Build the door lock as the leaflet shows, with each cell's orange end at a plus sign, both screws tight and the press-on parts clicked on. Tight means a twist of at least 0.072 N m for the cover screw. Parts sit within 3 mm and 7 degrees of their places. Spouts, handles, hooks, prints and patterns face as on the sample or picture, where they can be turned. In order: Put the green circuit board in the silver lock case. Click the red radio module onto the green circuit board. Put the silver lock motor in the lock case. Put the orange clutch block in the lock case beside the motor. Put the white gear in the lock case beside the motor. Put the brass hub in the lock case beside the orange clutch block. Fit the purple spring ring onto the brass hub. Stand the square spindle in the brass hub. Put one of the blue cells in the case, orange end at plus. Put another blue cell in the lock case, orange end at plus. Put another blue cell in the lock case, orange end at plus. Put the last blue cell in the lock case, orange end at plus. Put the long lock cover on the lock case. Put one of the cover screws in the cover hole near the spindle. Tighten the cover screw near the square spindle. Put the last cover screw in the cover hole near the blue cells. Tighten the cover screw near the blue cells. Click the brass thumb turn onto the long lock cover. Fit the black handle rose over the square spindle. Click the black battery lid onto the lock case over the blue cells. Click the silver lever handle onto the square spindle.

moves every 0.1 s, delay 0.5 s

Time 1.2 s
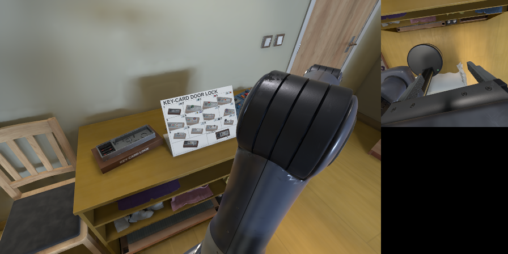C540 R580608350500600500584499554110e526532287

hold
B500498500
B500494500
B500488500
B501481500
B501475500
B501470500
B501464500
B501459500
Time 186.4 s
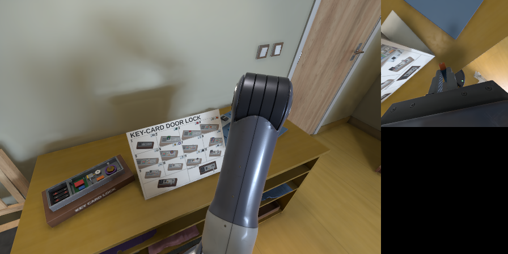C540 R551656380501600499600499496013e529544318

R450500477499508500500
R450499478500508500500
R449499477500508500500
R450500478499508500500
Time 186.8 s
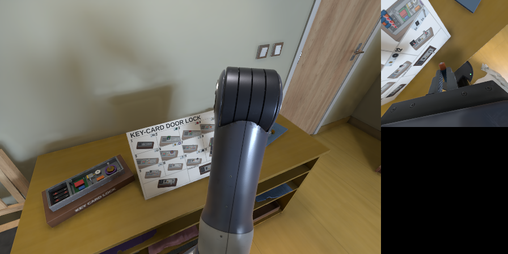C540 R529656370502600499599498486013e519539310

R450500478499509500500
R450500477499509500500
R449499478500508500500
R449499478500508500500
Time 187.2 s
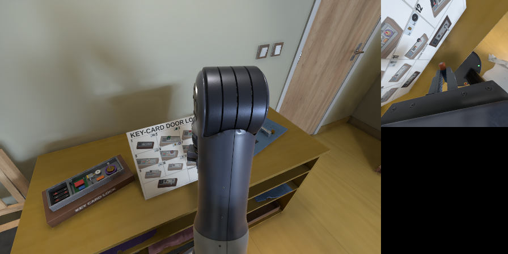C540 R509656361502600498597497475013e512536305

R449500479500509501500
R449500480499509501500
R448500482499508500500
R446499485500508500500
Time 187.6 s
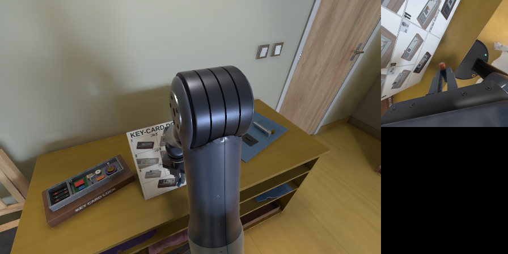C540 R487656351503600497593496462013e505535300

R445499490500508500500
R445500493499508500500
R444500497499508500500
R444500500500508500500
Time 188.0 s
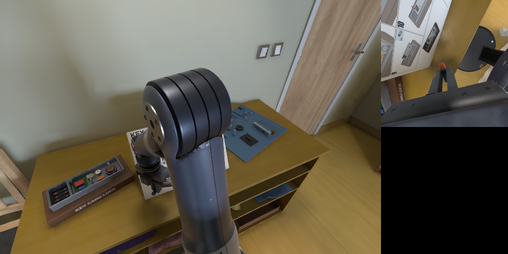C540 R461656342503600497586495450013e495536297

R445499502500508500500
R445499502500507500500
R446499503500507500500
R446500503500507500500
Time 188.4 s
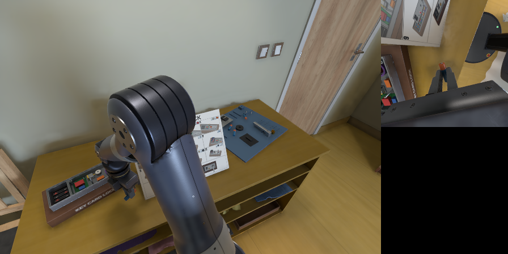C540 R437656338504600496579494439013e482540299

R446500503500506501500
R445500503500506501500
R446501503500505500500
R447503503500505500500
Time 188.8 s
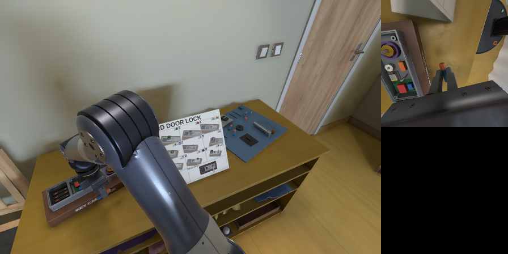C540 R416656339504600495573494432013e471547302

R454508503500505500500
R463514502500504501500
R480516501
R494514500
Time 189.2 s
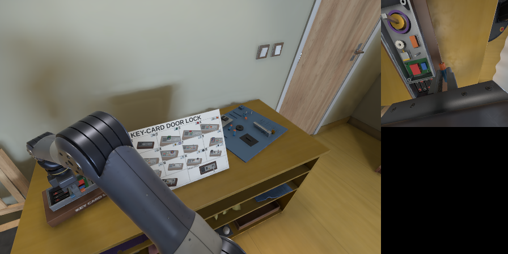C540 R388656341505600495565493424013e453563306

R500507500
R502502500
hold
hold
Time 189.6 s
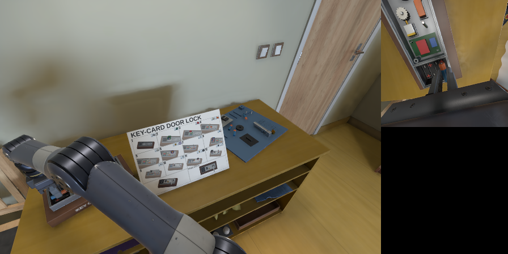C540 R373662342505600494561493421013e442578308

hold
hold
hold
R502498500
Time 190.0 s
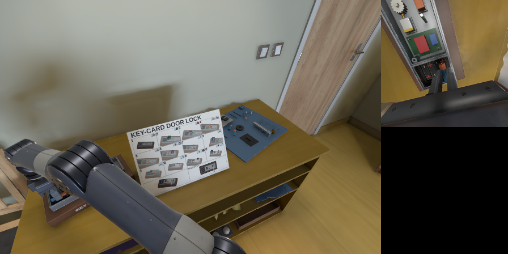C540 R372664342504600494561493421013e442579308

hold
R502499500
hold
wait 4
R501501500
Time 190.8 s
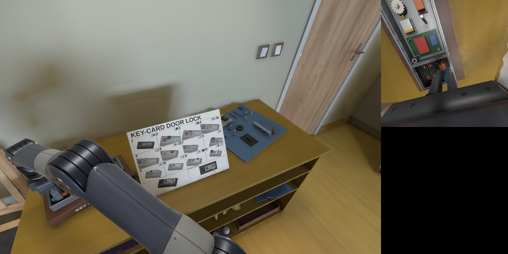C540 R373664342504600494561493421013e442579308

R501504500
R501506500
R501506500
R501505500
R501505500
R501505500
R501505500
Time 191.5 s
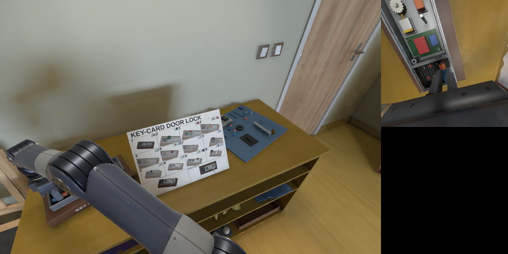C540 R373666342504600494561493421013e442580309

hold
hold
R501501500500500500510
R501501500500500500504
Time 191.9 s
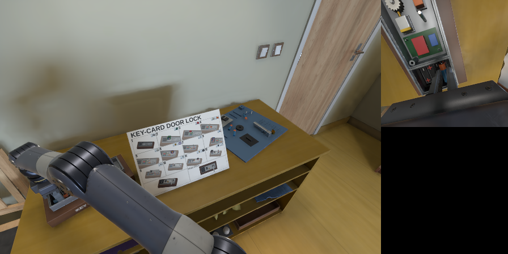C540 R373669342504600494561493421013e441581309

hold
hold
hold
hold
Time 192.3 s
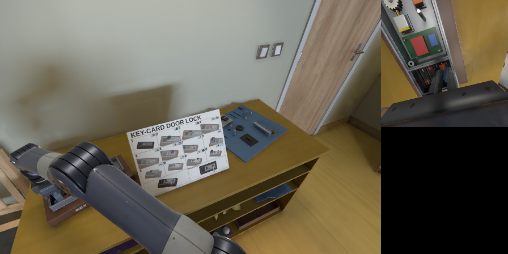C540 R372669342504600494561493421014e441581309

hold
R502494499
R502487499
R503475499500499500500
R508466499
R523465501500498500500
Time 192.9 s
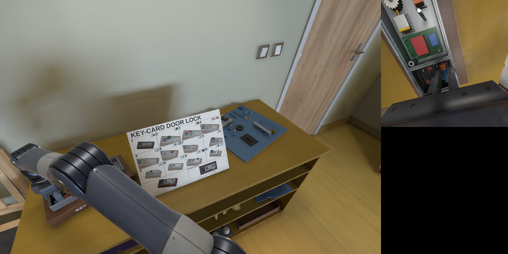C540 R372670343504600494561493421017e441582309

R539470503500497500500
R548476503500496501500
R551482503500495501500
R552485504500495500500
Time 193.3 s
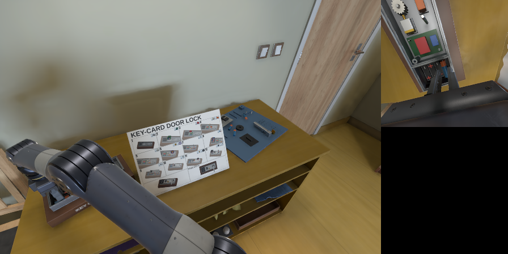C540 R374661342504600494562493422017e443576308

R553486504500495500500
R554486503501494500500
R553487503501494500500
R553487504500495500500
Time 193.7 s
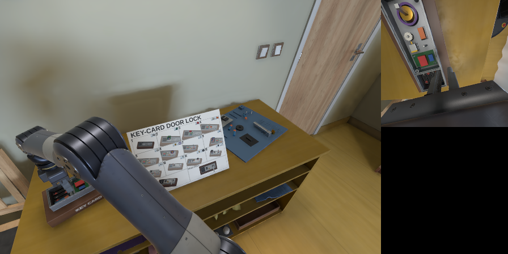C540 R393650343503600495566494426017e458558306

R553487504500495500500
R552487503500495500500
R551487503500495500500
R545489503500497500500
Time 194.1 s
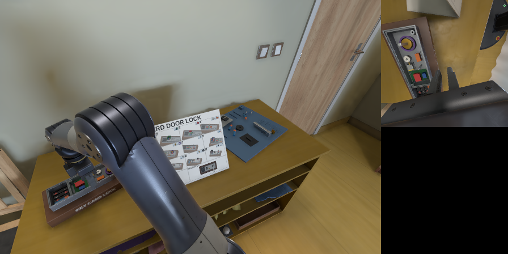C540 R415645345503600496573495431017e473546302

R537491503500498500500
R522495501
hold
hold
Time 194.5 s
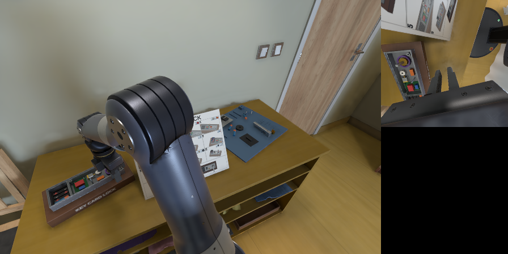C540 R438639346502600496578496437017e489537297

hold
hold
hold
R500500501
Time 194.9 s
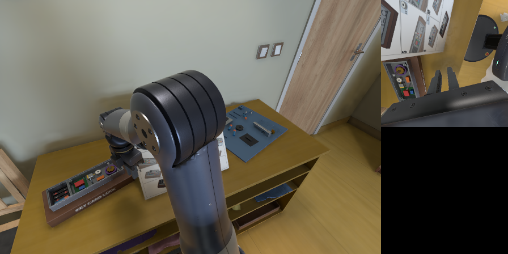C540 R448637346502600497579496438017e495535294

hold
hold
hold
B500497500
B498487500
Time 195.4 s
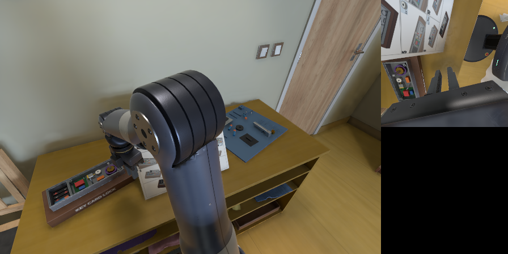C540 R448637347502600497579496438017e494535294

B495472500
B492459500
B491449500
B490444501
B490444501
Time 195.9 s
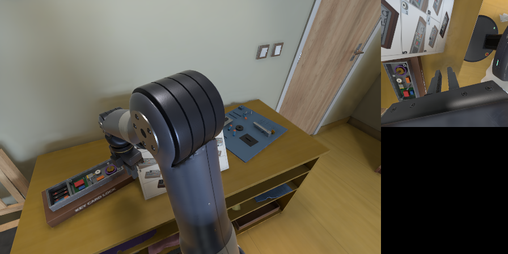C540 R448637347503600497579496438017e495535294

B491447500
B492455500
B494465500
B496479500
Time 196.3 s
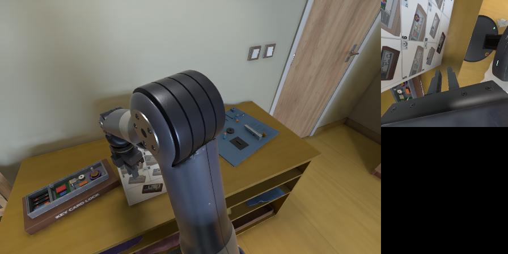C540 R448637347502600496579496438017e495535294

hold
hold
hold
hold
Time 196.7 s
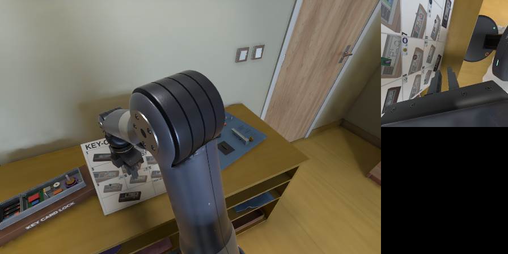C540 R448637347502600496579496438017e494535294

hold
hold
hold
R508500503500500500514
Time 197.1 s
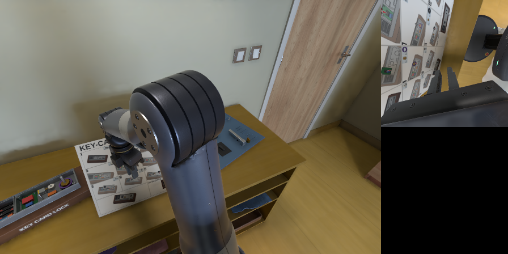C540 R448637347502600497579496438017e495535294

R518500507500499500500
R529499513500498500500
R538499517500497501500
R545500519500497501500
R549500521501497500500
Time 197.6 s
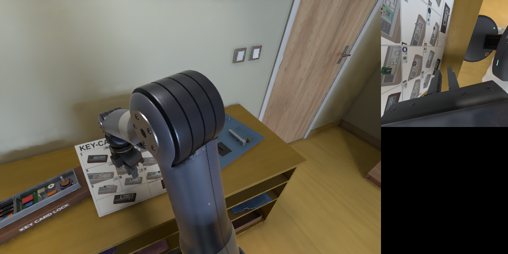C540 R448637347502600497579496438017e494535294

R549500521501496500500
R548500521500496500500
R548500521500496500500
R548500522501495500500
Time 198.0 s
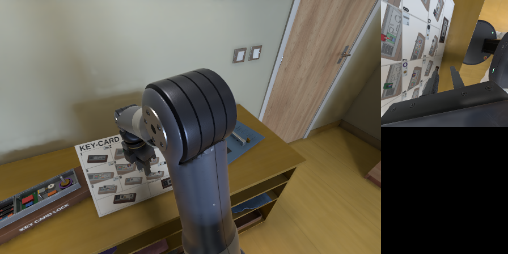C540 R459637352502600496580496441031e499534294

R549500523501495500500
R548501524501495500500
R543504528501495500500
R540508533501495500500
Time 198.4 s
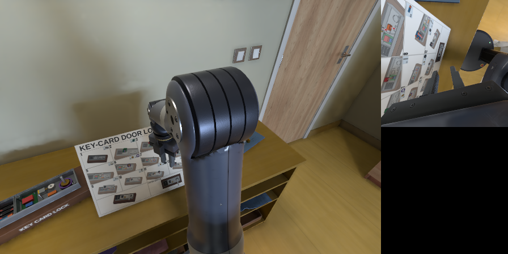C540 R481637361501600497584497445031e505534295

R533513538500495499500
R527516542500495499500
R518519545501496500500
R512521547501496500500
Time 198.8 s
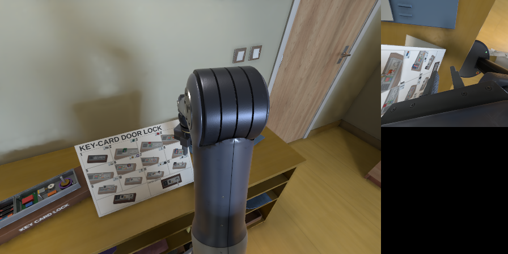C540 R502638370500600498587499451031e510535300

R507523547501495500500
R505524547501495500500
R505524547501496500500
R504524547501496500500
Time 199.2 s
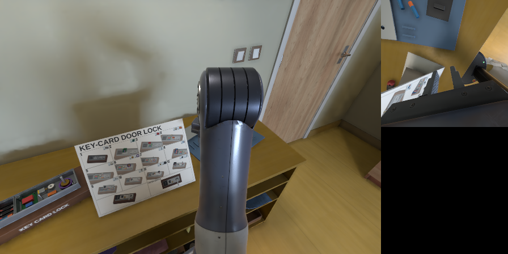C540 R518644389501600498591499459031e515543319

R504526546501496501500
R504527543502497501500
R503528535502498500500
R502527526501498500500
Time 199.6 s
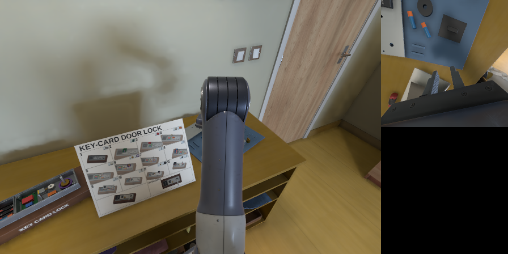C540 R522653407500600498594499465031e517554333

R500522514
R500516504
R499508499
hold
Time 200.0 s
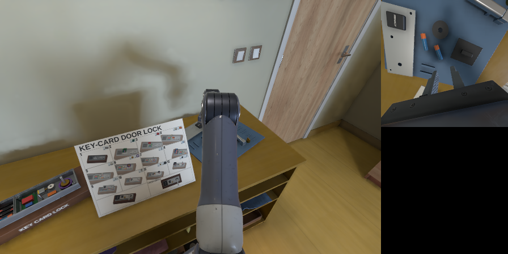C540 R525664426500600499595500470031e519573349

R500499499
hold
hold
hold
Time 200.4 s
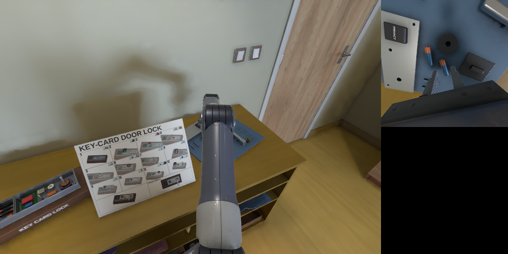C540 R525675434500600500596500472031e519585355

hold
hold
R500499498
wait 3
R500498499
hold
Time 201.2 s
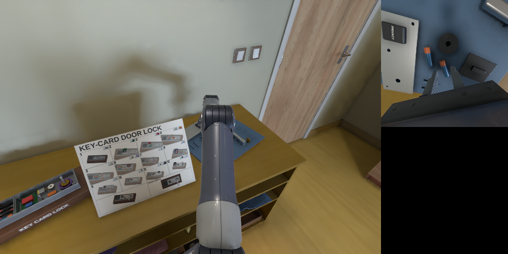C540 R525675433500600500596500472031e519585355

R500499499
hold
hold
hold
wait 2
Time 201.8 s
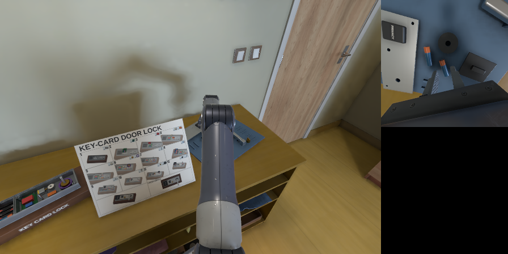C540 R525675433500600500596500472031e519584355

hold
R500502499
R500505499
R500507499
R500507499
R500507499
R500506500
R500505500
R500505499
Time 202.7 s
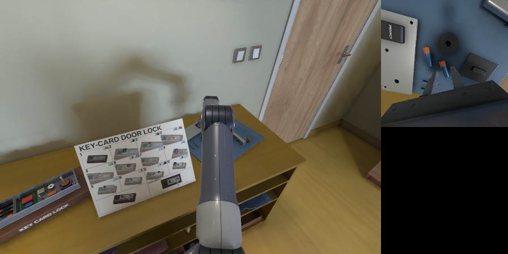C540 R525677433500600500596500472031e519585356

hold
R500501499
hold
hold
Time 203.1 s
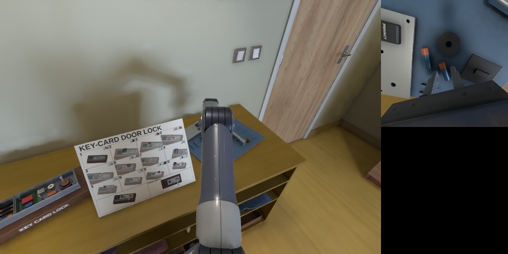C540 R525680434500600500596500472031e519587356

R500499499500500500491
hold
hold
R500499499500500500491
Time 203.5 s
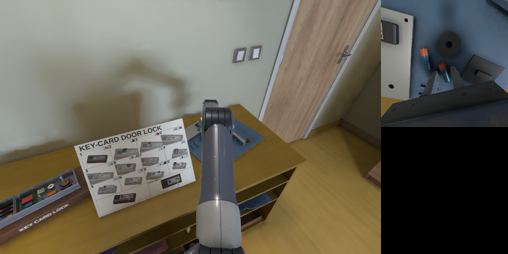C540 R525681433500600500596500472031e519588357

hold
R500499499500500500494
hold
R500499499501500500494
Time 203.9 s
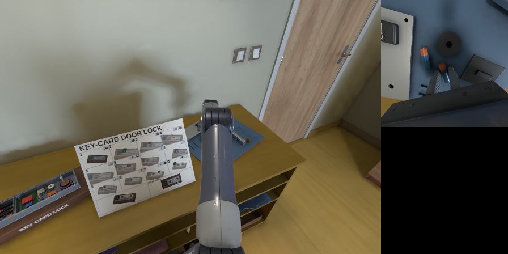C540 R525681433500600500596500472022e519588357

hold
R500499499500500500500
hold
hold
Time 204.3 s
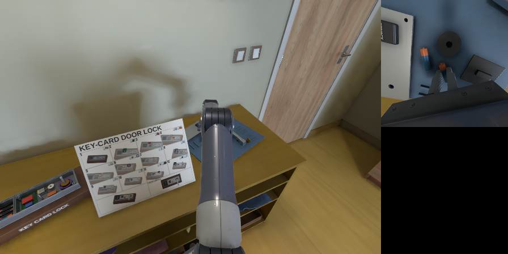C540 R525681433500600500596500472014e519588357

R500493499
R500485499
R500474497500498500500
R500466492500496500500
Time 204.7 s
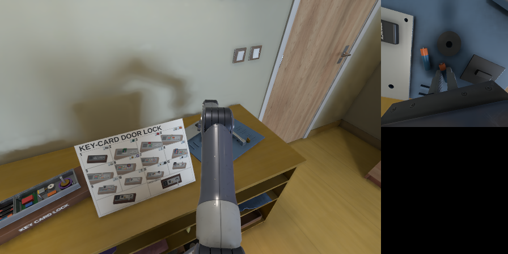C540 R525681433500600500596500472013e519588356

R501460480500491500500
R501460467500487500500
R501462459500485500500
R501466455500483500500
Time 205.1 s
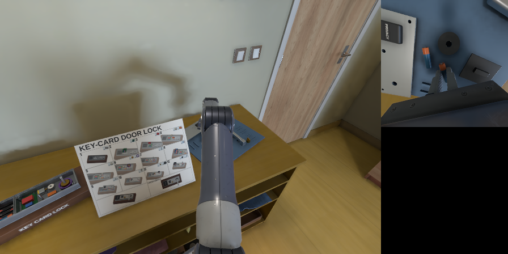C540 R525676433500600500596500473013e519584355

R501468453500481501500
R500470453500480501500
R495472452500479500500
R489474452500478500500
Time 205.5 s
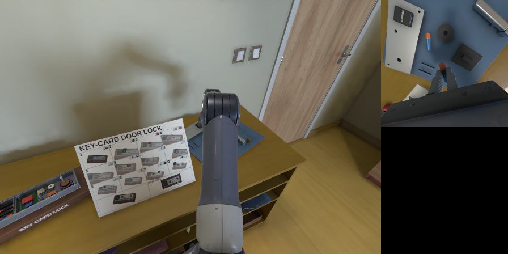C540 R525659421500600501600500490013e519565344

R479477454500477500500
R471482459500477500500
R462488465500477500500
R456493469500476500500
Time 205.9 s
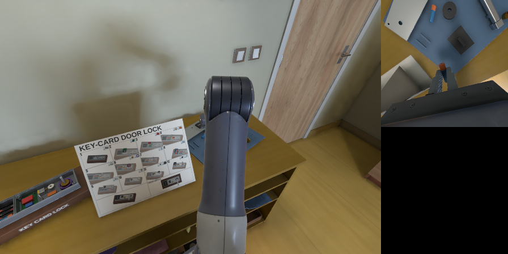C540 R525647403499600501599501516013e518551330

R452497473501477500500
R450499476501478501500
R450499477500478501500
R449499477500478500500
